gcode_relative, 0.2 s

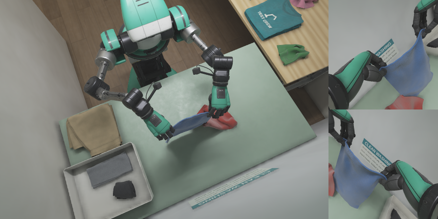R 678 -110 381, 24 20 -95, 89 33 30, 0, tips 19 46 122, 24 59 127, 4 51 124, -12 49 122, -27 51 109. L 678 87 380, 25 -20 -95, -90 31 -30, 0, tips 17 -47 121, 25 -56 126, 4 -53 125, -13 -48 121, -28 -50 109. Base. Camera 819 -172 1206, -27 9 -96, 39 92 -2

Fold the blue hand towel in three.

T1 G91 G1 X-0.2 Y0.3 Z0.2
